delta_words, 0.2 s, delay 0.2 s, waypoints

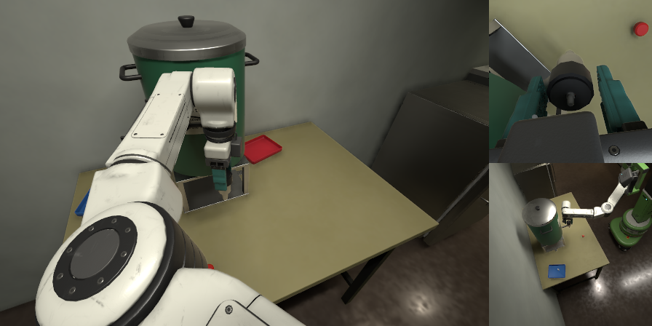R -53 388 407, 0 100 0, -13 0 -99, 53. Base. Head -20 40. Camera 606, 0 64 76, 100 0 0

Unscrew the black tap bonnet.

R up 1 ccw 2 close 22 B500500500
